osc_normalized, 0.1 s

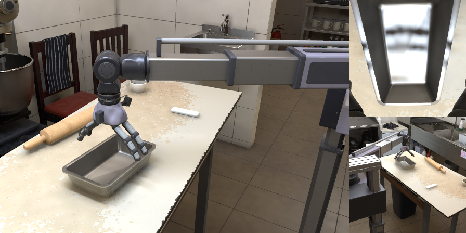R 522 -682 866, 0 0 -100, 0 100 0, 126, tips 18 -100 127, 18 101 129, -18 101 129, -18 -101 129. Camera 1195 -129 1380, -80 -42 -43, -48 88 4

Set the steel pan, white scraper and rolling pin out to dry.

[0.000, 0.000, -0.059, 0.000, 0.000, 0.000, -1.00, 0.000, 0.000, 0.000, 0.000, 0.000, 0.000, 0.000, 0.000, 0.000, 0.000, 0.000, 0.000]
